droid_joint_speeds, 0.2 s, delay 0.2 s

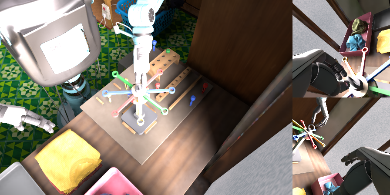R joints 58 86 -32 124 101 -50 -3, 447 -282 353, 26 22 -94, 72 61 34, 96, tips 15 -12 123, 21 106 124, 4 106 125. L joints 121 37 -102 104 91 -57 33, 515 86 327, 0 0 -100, -79 61 0, 10, tips 15 -35 123, 21 -59 124, 4 -62 125. Torso joints 319. Base. Camera 878 -238 991, -37 37 -85, 68 73 2

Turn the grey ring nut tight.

[-0.01, 0.00, 0.00, 0.00, 0.00, 0.01, 0.00, 0.00, 0.000, 0.000, 0.000, 0.000, 0.000, 0.000, 0.000, 0.000, 0.000, 0.20, -0.57, -0.20, -0.06, -0.15, -0.94, 2.02, 0.82, 0.000, 0.000, 0.000, 0.000, 0.000, 0.000, 0.000, 0.000, 0.000, 0.002, 0.000, 0.000, 0.00]
